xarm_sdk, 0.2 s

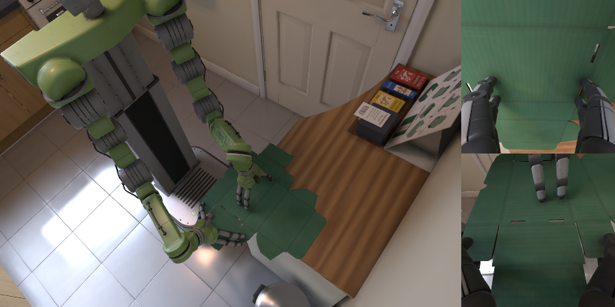R 499 -144 793, 0 71 -71, 100 0 -1, 126, tips 18 -100 127, 18 101 129, -18 102 129, -18 -101 129. L 526 24 818, 17 0 -99, 0 100 0, 126, tips 19 75 146, 18 -75 146, -18 -74 147, -18 74 147. Base. Camera 903 -319 1962, -42 31 -85, 76 64 -14
right.set_servo_cartesian([499.3, -143.9, 792.6, -179.5, -45.0, 89.5])
right.set_gripper_position(850)
right.move_thumb(18.4, -100.1, 127.4)
right.move_index(18.4, 101.3, 129.2)
right.move_middle(-18.4, 101.7, 128.9)
right.move_ring(-18.4, -101.3, 129.2)
left.set_servo_cartesian([526.1, 24.0, 817.7, 179.9, 9.8, 180.0])
left.set_gripper_position(850)
left.move_thumb(18.6, 75.1, 146.1)
left.move_index(18.4, -75.2, 146.3)
left.move_middle(-18.4, -74.4, 146.8)
left.move_ring(-18.4, 74.0, 146.6)
base.move(0.0, 0.0, 0.0)

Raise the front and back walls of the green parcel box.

right.set_servo_cartesian([499.5, -126.6, 815.8, -179.6, -45.0, 89.5])
right.move_thumb(18.4, -100.8, 126.7)
right.move_index(18.4, 102.0, 128.9)
right.move_middle(-18.4, 102.9, 127.8)
right.move_ring(-18.4, -102.0, 128.9)
left.set_servo_cartesian([524.9, 26.0, 807.1, 178.5, 9.9, 179.9])
left.set_gripper_position(805)
left.move_thumb(18.6, 71.1, 147.1)
left.move_index(18.4, -69.2, 148.3)
left.move_middle(-18.4, -74.1, 146.5)
left.move_ring(-18.4, 74.1, 146.5)
